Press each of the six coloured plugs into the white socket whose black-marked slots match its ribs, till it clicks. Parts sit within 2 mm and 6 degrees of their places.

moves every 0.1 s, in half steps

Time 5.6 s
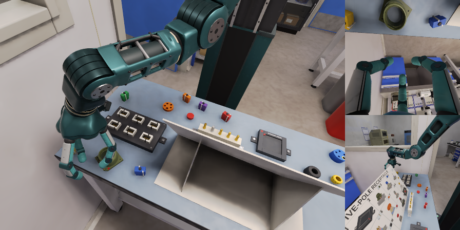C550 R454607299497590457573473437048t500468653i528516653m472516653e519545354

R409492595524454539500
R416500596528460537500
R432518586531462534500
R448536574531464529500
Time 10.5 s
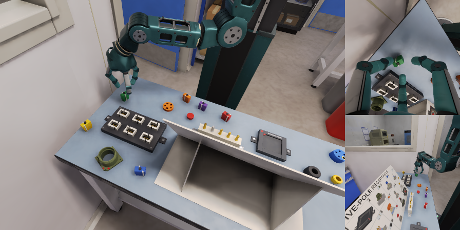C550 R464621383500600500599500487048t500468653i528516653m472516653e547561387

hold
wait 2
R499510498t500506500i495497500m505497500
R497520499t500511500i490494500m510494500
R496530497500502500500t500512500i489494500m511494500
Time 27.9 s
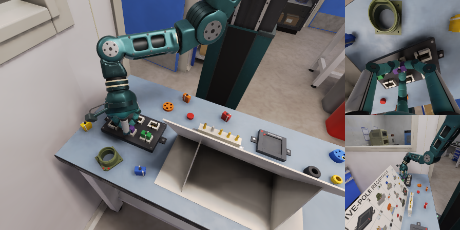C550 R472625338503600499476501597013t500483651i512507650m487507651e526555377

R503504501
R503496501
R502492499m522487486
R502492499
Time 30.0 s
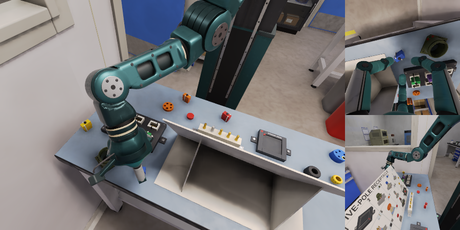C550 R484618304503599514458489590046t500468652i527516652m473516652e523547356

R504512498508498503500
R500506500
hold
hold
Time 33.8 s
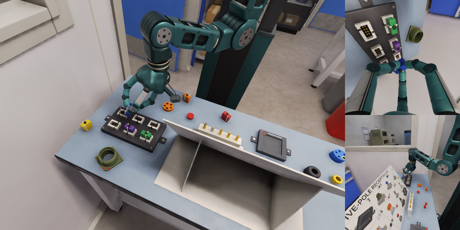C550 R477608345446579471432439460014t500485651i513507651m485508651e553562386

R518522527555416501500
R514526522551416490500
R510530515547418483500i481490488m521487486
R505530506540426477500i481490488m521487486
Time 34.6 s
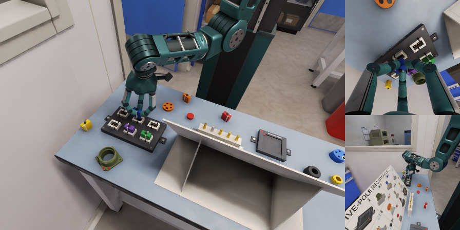C550 R481618350487598483498483401014t500485651i513507651m485508651e542560378

R499502498504490496500i480490488m521487486
R500502500501496497500i480490488m521487486
Ri481491488m521487486
R500502500500500500500i481491488m521487486
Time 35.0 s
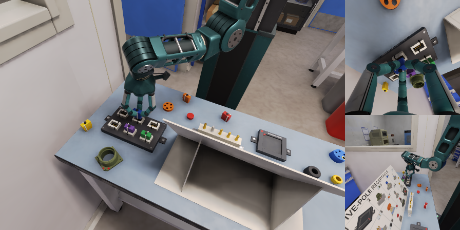C550 R481619350492599485505486401014t500485651i513507651m485508651e541560377

Ri480491488m521487486
Ri481491488m521487486
Ri481491488m521486486
Ri481491488m521486486
Rt499514493i481491488m521486486
Rt499514493i481491488m521486486
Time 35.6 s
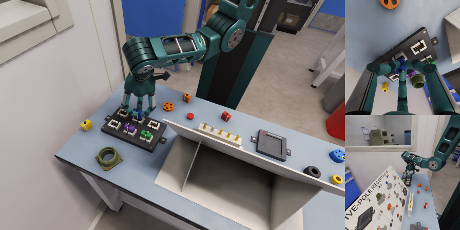C550 R481619350492599486505486401014t500485651i513507651m485508651e541560377

R502502499502500499500i481491488m521486486
R501506497504500498500i481491488m521486486
R501510497504500498500i481491488m521486486
R500512500i481491488m521486486
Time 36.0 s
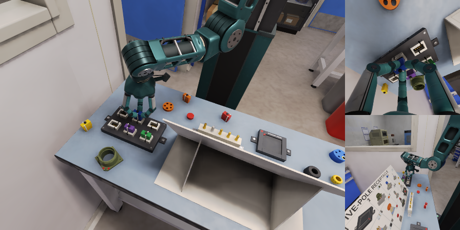C550 R481620350493599487505488401014t500485651i512507651m485508651e540559376

R500512500i481491488m521486486
R500512500i481491488m521486486
Rt499514492i481491488m521486486
R500502500t499515492i481491488m521486486
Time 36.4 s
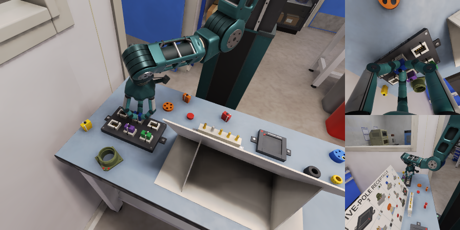C550 R481622350493599487505488401014t500485651i512507651m485508651e540559376

Ri481491488m521486486
Ri481491488m521486486
R500502500i481491488m521486486
R500510500i481491488m521486486
R500520500t499514493i481491489m521486486
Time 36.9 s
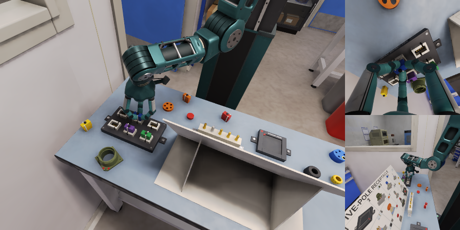C550 R481624350493599488505488401014t500485651i512507651m485508651e540559376

R500522500t499514493i481491489m521486486
R501522502t499514493i481491489m520486487
R501524502t499514493i481491489m520486487
R500524500i480489488m521488488
R500524500
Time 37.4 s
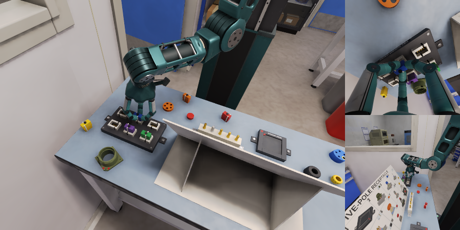C550 R481624350492599487505487401014t500486650i512507651m485508651e540559376

hold
R500514500
R500504500
R500498500
R500492500
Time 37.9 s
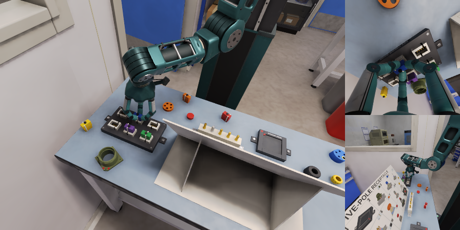C550 R481624350493599487505488401014t500485651i512507651m485508651e540559376

R500492500
hold
hold
R500496500t500508496i490494494m511494494
R500494500t500500499i499500500m501500500
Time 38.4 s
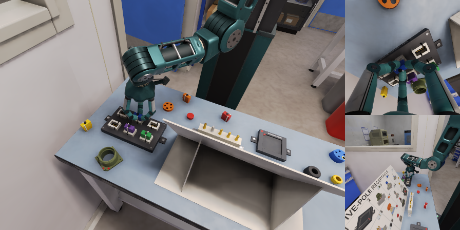C550 R481624350493599488505488401015t500485651i513507651m485509652e540559376

R500484500500496504500t500499500i501500500m499500500
R503468501500492509500t500499500i501501500m499501500
R520448499503480514500t500499500i501501499m498501499
R544438493505466515500t500496500i505503500m496502500
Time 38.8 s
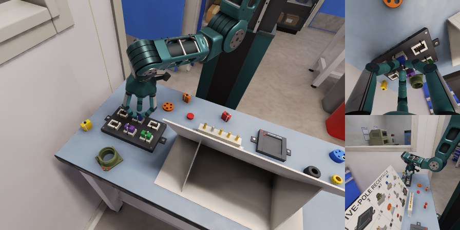C550 R482617349488598487512489401018t500483651i514508652m484509652e544560378

R577444488514450515500t500489500i510506500m491505500
R603458486522438512500t500487501i512507501m490506501
R617476488529428508500t500490501i510506501
R618490490533422503500t500494501
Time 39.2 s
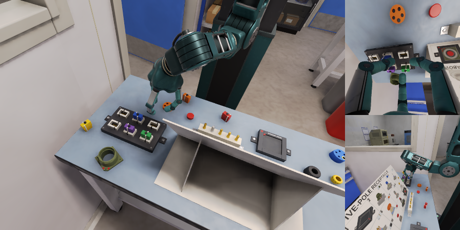C550 R497608347483598493545502411040t500472652i524514652m475514652e557562387

R614502491534420501500m498501500
R611508493534420501500
R606510496534420501500
R601510500531420500500
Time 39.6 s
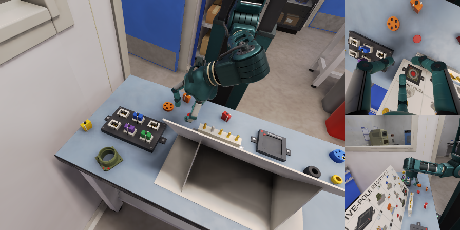C550 R522608345480597509588522458047t500468653i528516653m473516652e559561398

R598510507528422502500
R596510512525422501500
R594508522519424497500
R591506530513424491500
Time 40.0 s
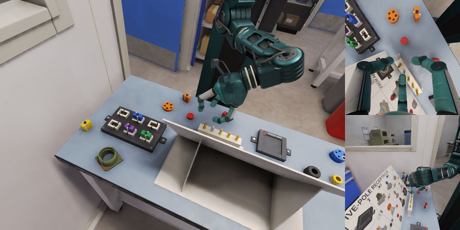C550 R542610347472595512595527513047t500468653i528516653m473516652e552560404

R587506543505424479500
R581512553502426468500
R565526552499440462500
R545540544500458464500
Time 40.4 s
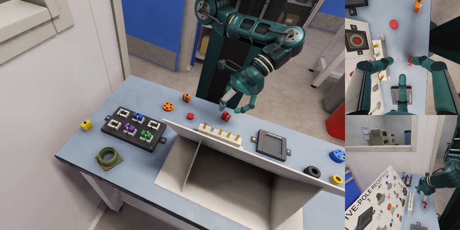C550 R558612356485599502580511558048t500468653i528516653m472516652e534555411

R528544533499476471500
R515542521499488480500
R508532512499496489500
R504520507501498493500
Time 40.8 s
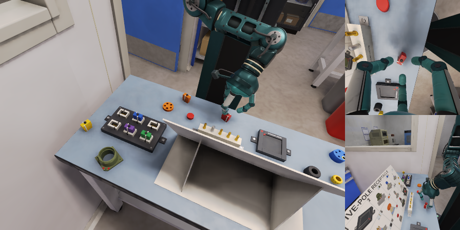C550 R563620361498600500574501567048t500468653i528516653m473516652e526552414

R502508504
R498504501
R500502500
hold
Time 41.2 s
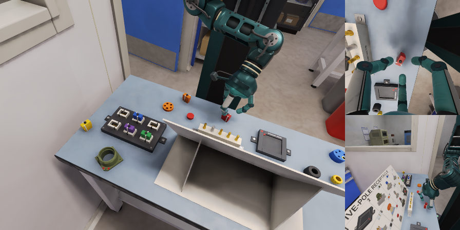C550 R563621361501600500574499568048t500468653i528516653m473516652e527551415

hold
hold
R500510500t500506500i495497500m505497500
R501520497t500512500i490494500m510494500
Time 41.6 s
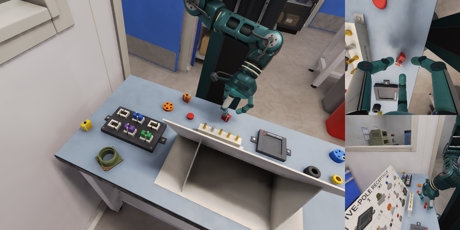C550 R563623361501600500574499568042t500471653i526515653m475515652e527551415

R501528497t500512500i489494500m510494500
R499530498t500506500i495497500m505497500
R500526500t500506498i492496497m507496497
R500518500t500502500i498499500m502499500
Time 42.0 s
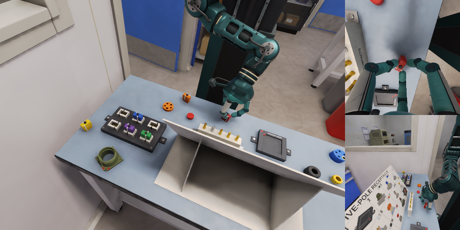C550 R563628361500600500574499568022t500480652i517510652m483510652e528552414

Rt500503499i497498499m503498499
R500504500t500510496i489494495m510494496
Rt500517492i481489489m518489490
R500504500t500519490i480488487m520488487
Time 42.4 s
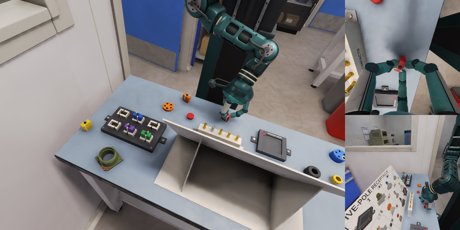C550 R563629361501600500574499568016t500480653i511507650m486508651e528552414

Rt500521490i484490490m519489488
R500504500t500520490i486491492m517489489
Ri487491492m517489489
Ri487491492m516489489
Ri487491492m516488489
Ri488491492m516488489
R500502500500502500500i488491493m516487490
R499494498494510496500i488490493m516487490
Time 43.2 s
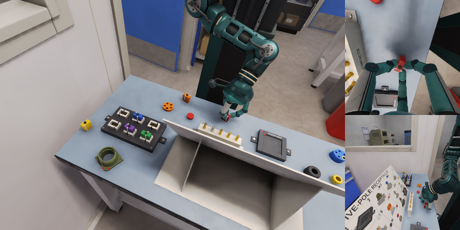C550 R563629361500600500574500567015t500480652i511506650m487508650e528552414

R498480496487520493500i488490493m515487490
R493458490478540487500t500518491i492492494m512488491
R489442479466558481500t500516493i496493497m508489494
R485440465455572478500t500517492i495493496m509488493
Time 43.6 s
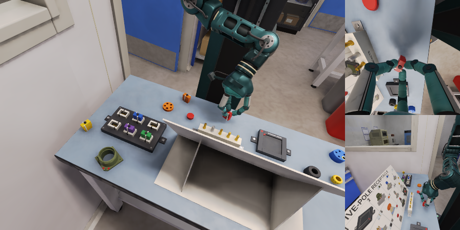C550 R562623359506599488586501551015t500480652i511506650m487508651e523550415

R481444454451580478500t500519490i492491494m511487491
R478454444450582481500t500522489i490489493m513485490
R476462438448584482500t500523488i490489492m514485489
R475470437447584484500t500521489i490489492m514484489
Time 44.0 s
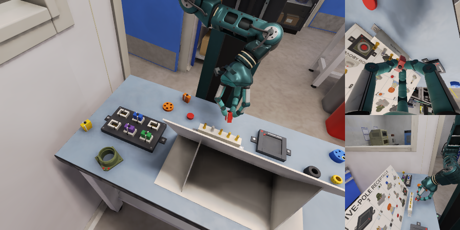C550 R557611346500585447599494491015t500480652i511506650m487508651e523550415

R471474438445584485500i490489493m514484489
R467478440445584485500i491489493m513484489
R463480445444584483500i491489494m513484490
R459482451446586482500i492489494m513484490
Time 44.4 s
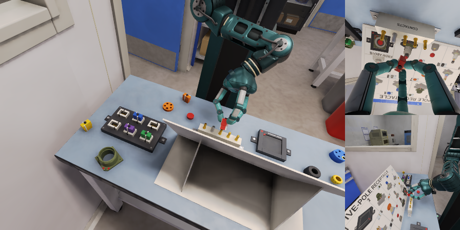C550 R550606334470561427577470443015t500480652i511506650m487508651e534555411

R456482457449588479500t500522489i492489494m513484490
R451482469453588474500i492489494m513484490
R444480479455588469500i493489494m512483490
R442480491458588465500i493489494m512483489
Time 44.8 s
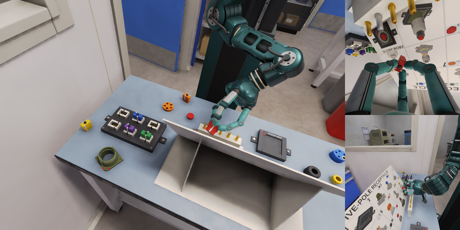C550 R539602327435546439525438426015t500480653i511506650m487508651e547559406

R441480499459588463500i493489494m512483489
R439480504460584460500t499522488i494489495m512483490
R437480508457582459500t499520490i497491497m509485492
R437480512455580460500t499517492i500493499m506488495
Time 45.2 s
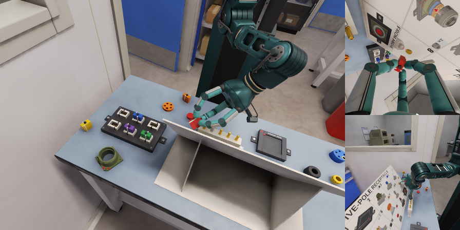C550 R526598329421553470465420451015t500480652i511506650m487508651e556561402

R437480516451580462500i500493499m506488495
R433482518449578465500t499518491i500492498m506488495
R430486522449576470500t499521489i497490496m508486493
R428488525448576473500t499520489i498491497m507487494
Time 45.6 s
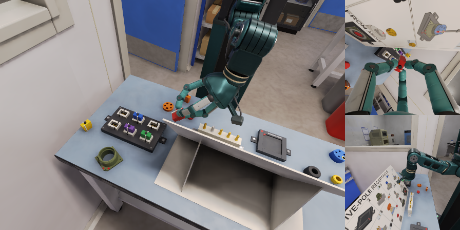C550 R514595332425565490434425502016t500480652i512507651m487508651e561561400

R426490526446578473500t499521489i496490496m510486492
R423494525445580476500t499521489i494488495m512484491
R418500524446580478500t499522488i494488494m513484490
R411510523449580479500t499522488i494488495m512483490
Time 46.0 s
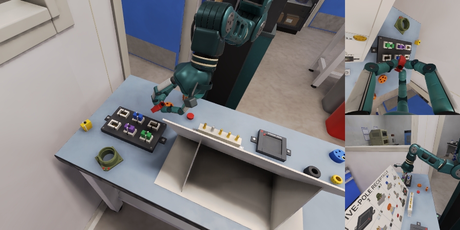C550 R497594338439579503445455570015t500480652i511506650m487508651e565561396

R406520523452582475500t499522488i495488495m512483490
R401532521454582472500t499522488i495488495m512483490
R397544518457580468500t499523488i495488495m512483490
R400556515464576464500t499523488i496488495m511483490
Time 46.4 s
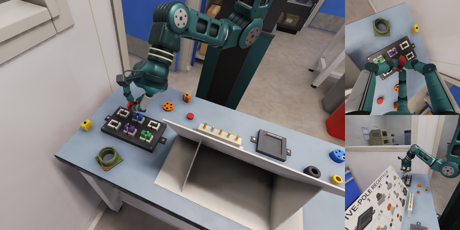C550 R477600343459591505491490599015t500480652i511506650m487508651e556562387

R408564513468570460500t499523488i496488496m511483490
R428566509476558461500t499523487i496488495m511483490
R447562507484546463500t499523488i497488496m511483491
R470548502490530471500t499523488i497488496m511483491
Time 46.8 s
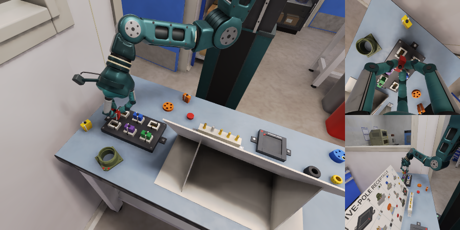C550 R462614345487599499533505594015t500480652i511507650m487508651e539560382

R485532501495520480500t499523487i497488496m511483490
R496518500497510490500t499523487i497488496m511483490
R498510501499506494500t499517491i500492498m506488494
Rt499517492i500492498m506488495
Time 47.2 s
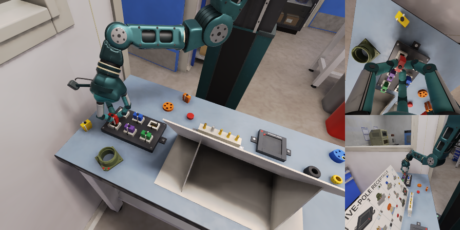C550 R461618345497600497543504590015t500480652i511507650m487508651e533558381

Rt499517492i500492498m506488495
R499502498t499518491i499492498m506488495
Rt499519491i499492498m506488495
Ri499492498m506488495
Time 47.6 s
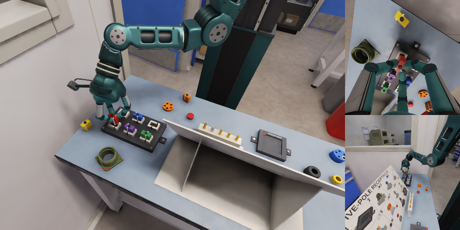C550 R460619345498600497544504590016t500480652i512507650m487508651e532558381

Rt499518491i499492498m507488495
Rt499518491i499492498m507488494
Rt499518491i499492498m507488494
Ri499492498m507488495
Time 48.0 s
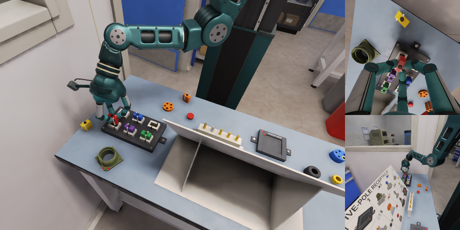C550 R460619345498600497543504590016t500480652i512507650m487508651e533558381

R502504499501498502500i499492498m506488495
R501506497504496503500i499492498m506488495
R501510497t499519491i499492498m507488494
R499510498t499519491i499492498m507488494
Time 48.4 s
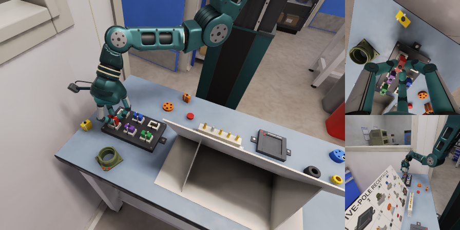C550 R460620345497600499542502591016t500480652i512507650m487508651e533558381

R500512500t499518491i499492498m507488494
R498512501t499518491i499492498m507488494
Rt499518491i499492498m506488495
R500502500t499518491i499492498m506488495
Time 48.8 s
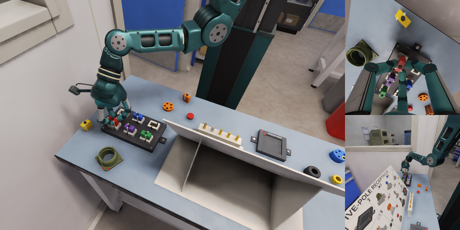C550 R460622345497600499542503591016t500480652i512507650m487508651e532558380

Ri499492498m506488495
Ri499492498m506488495
R500502500i499492498m506488495
R500510500i499492498m506488495
R500520500i499492498m506488495
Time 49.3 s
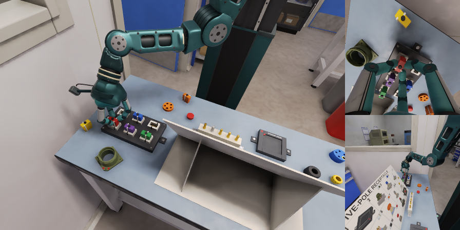C550 R460623345497600499542503591016t500480652i512507650m487508651e532558380

R500522500i499492498m506488495
R503522501i498491498m508487494
R503526501t499519490i496490496m510486492
R500528500t500519491i484491489m518490489
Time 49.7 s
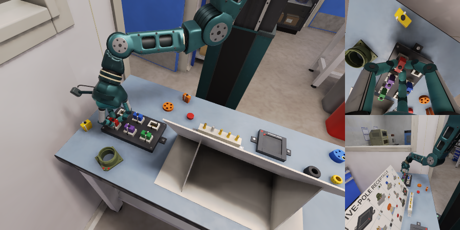C550 R460624345496600498542504591016t500480652i512507650m487508650e532557380

R500526500i483490489m519489489
R500522500
R502514499
R502504499
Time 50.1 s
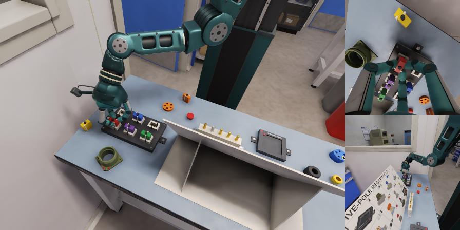C550 R460624345496600498542504591015t500480652i511506649m487507650e532558380

R500496500
R500492500
R500492500
hold
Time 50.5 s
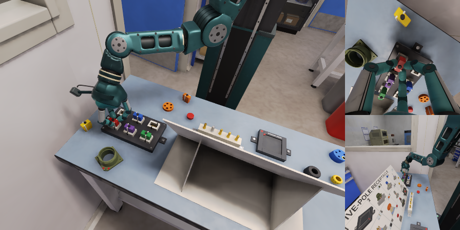C550 R460624345497600499542502591014t500479653i510506649m488507650e532558381

hold
R499496498t500511496i492496496m509495495
R499494498t500501500i501500500m500500501
R501482497498498501500t500499500m499500500
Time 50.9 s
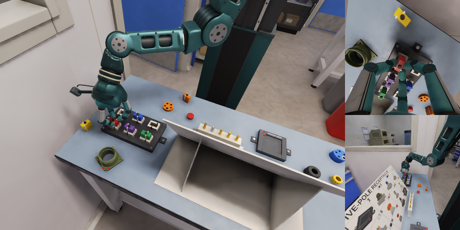C550 R460623345497600499542503591017t500478653i511506650m487508652e532558381

R504464500496494502500t500499499i501501499m499501499
R522444512496490502500t500498499i501501499m499501499
R547436530496484502500t500496500i506503501m495503500
R576442553498482501500t500491500i512507502m489506501
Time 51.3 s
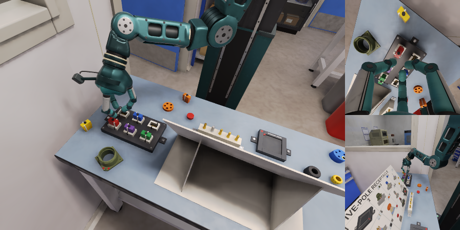C550 R466612348495600495534506594023t500475653i514508650m484509651e537559383

R597456572502480499500t500492500i514508503m488507502
R612474580505482497500i511506502
R618488582504484496500i507504501m494503501
R619500579504486494500
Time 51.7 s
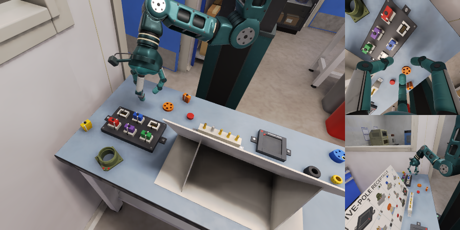C550 R486607362496600496524505597045t500468653i526515652m474515652e557562388

R619508576504488491500
R619516572506492490500
R618524568507496492500
R607538556
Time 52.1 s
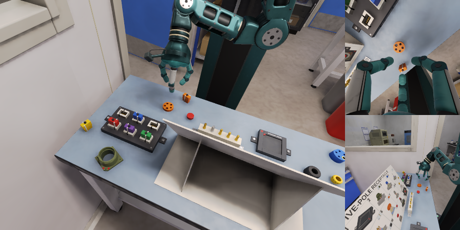C550 R509609377500600499518501598048t500468653i528516652m472516653e577560385

R589550542504498496500
R561552527
R534546514502500499500
R515532508
